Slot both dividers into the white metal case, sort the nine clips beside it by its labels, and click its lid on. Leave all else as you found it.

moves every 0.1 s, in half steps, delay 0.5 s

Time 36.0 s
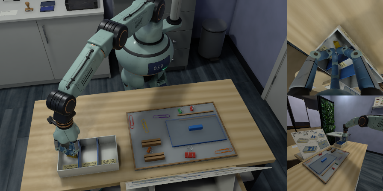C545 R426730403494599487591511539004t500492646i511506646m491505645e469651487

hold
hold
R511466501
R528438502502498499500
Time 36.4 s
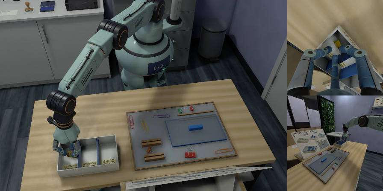C545 R426730403494599487591511539022t500482646i517510646m484509646e469651487

R562448504
R592480505504496499500
R609492503504496499500
R610498504504496499500
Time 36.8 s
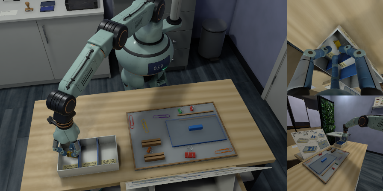C545 R426730403494599487591511539022t500481647i517510647m483509646e469651487

R610500504503496497500
R609500503503496497500
R607498504504496499500
R607498504504496499500
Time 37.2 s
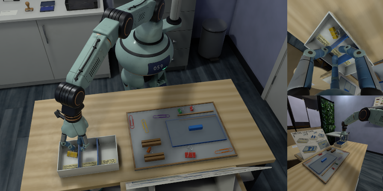C545 R439721403495599488591510541022t500481647i517510647m483509646e476638488

R607500504506496498500
R607500504
R609500503503496497500
R607500504503496497500
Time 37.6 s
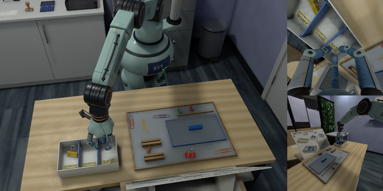C545 R463720404496599490590508544022t500481647i517510647m483509646e489628488

R609502503504496499500
R609502503504496499500t500494500i505503500m495503501
R607504504503496497500
R607508504503496497500
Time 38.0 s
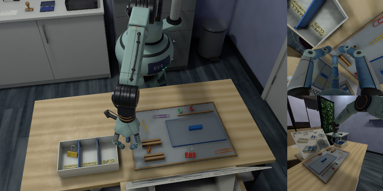C545 R487720405497600493588506546022t500481647i517510647m483509646e501624488

R607510504503498497500
R603512502503498497500m499501500
R599514504503496497500
R585514503503496497500
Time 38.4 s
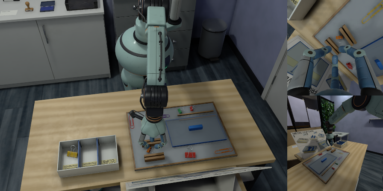C545 R510721405497600496587504549024t500480647i517510647m483510646e512624488

R551508500
R517504501502500499500
hold
hold
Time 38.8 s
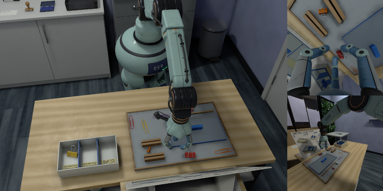C545 R534722406499600498586502551034t500475647i521512647m479512647e523628488

hold
hold
R501514502500508500500
R504526505500516500500
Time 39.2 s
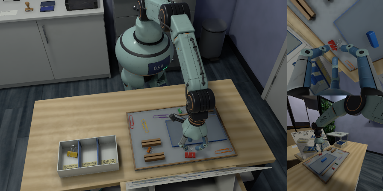C545 R546724407500600500585500553034t500475647i522512647m478513647e528632487

R504534505
R501532502
R500522500
hold
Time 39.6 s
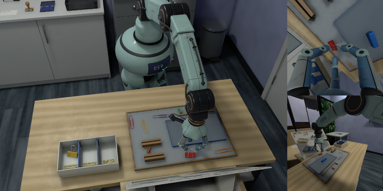C545 R546725407500600500585500552034t500475647i522512647m478513647e528632487

hold
Rt500505500i496497500m505497500
hold
Rt500506500i496497500m505497500
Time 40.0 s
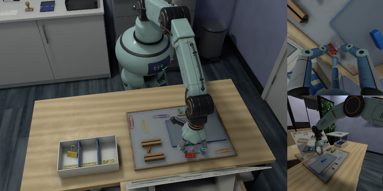C545 R546732407500600500589500546034t500475647i522513647m478513647e529635486

Rt500506500i495498500m505497500
Rt500505500i495498500m505497500
Rt500505500i495498500m505497500
Rt500505500i495497500m506497500
Rt500505500i495497500m506497500
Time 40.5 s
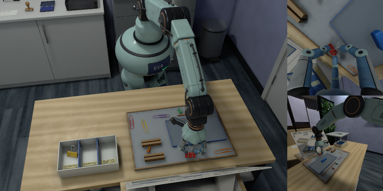C545 R546732407500600500589500546028t500478647i519511647m481511647e529635486

Rt500505500i495497500m506497500
Rt500502499i497498498m503498498
Rt500505497i493496495m507496495
R500500500500502500500t500506496i491495494m508495494
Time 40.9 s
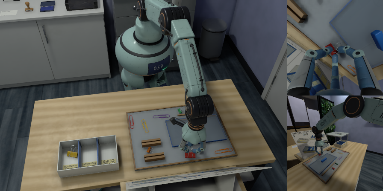C545 R546732407500600500589500546016t500485647i514508647m487508647e529635486

hold
R498502501500500500500i493496496
hold
Rt500502499m504498498
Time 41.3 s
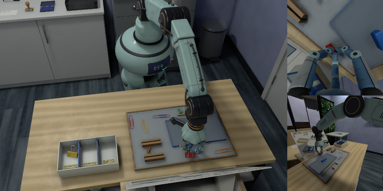C545 R546732407500600500589500546009t500488648i512507648m490506648e529635486

Rt500503499m505498498
R500498500t500504498i491494495m507496496
R497476500500506500500t500507497i488493493m510495494
R494448500499512498500t500506497i490494494m509496495
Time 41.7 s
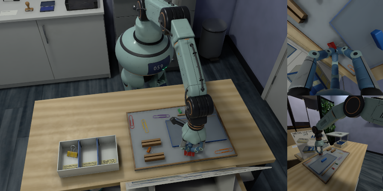C545 R546732407500600500589500546003t500491645i510506646m493504645e529635486

R486426499496520498500t500504498i493497496m506497496
R475418498493530498500
R454432496493536498500
R432458493495536497500
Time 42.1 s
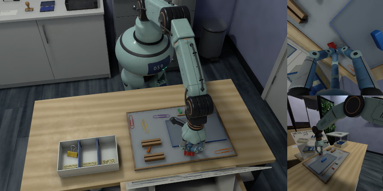C545 R546732408500600500589500546003t500491645i510506646m493503645e529635486

R414480490495534497500
R403494489495534497500
R399500488493536498500
R399500488493536498500
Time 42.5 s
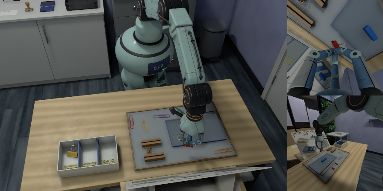C545 R543718407501600496595500532000t500492645i508504645m494503645e526625490

R397500489493534498500
R397500489493534498500
R400500489493534498500
R400500489493536498500
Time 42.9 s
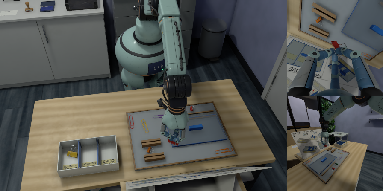C545 R525712405502600491600499506000t500492645i508504645m494503644e518619492

R400500489493536498500
R400500489493534498500
R397500489493534498500
R397500489493536498500
